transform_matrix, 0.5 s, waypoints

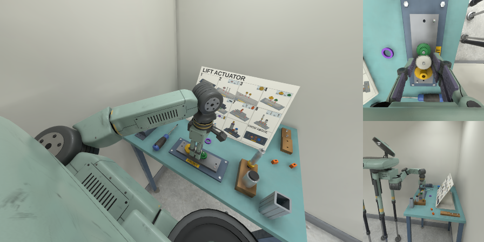R 505 142 61, 0 0 -100, -100 -1 0, 42. Base. Camera 226 45 486, 62 40 -68, 54 -84 0
matrix: 0.008 -1.000 0.000 0.505 -1.000 -0.008 0.000 0.142 0.000 0.000 -1.000 0.061; gripper: 0.042
base: 0.000 0.000 0.000

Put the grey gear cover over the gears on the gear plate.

matrix: 0.471 -0.882 0.000 0.514 -0.882 -0.471 -0.003 0.235 0.003 0.001 -1.000 0.069; gripper: 0.074
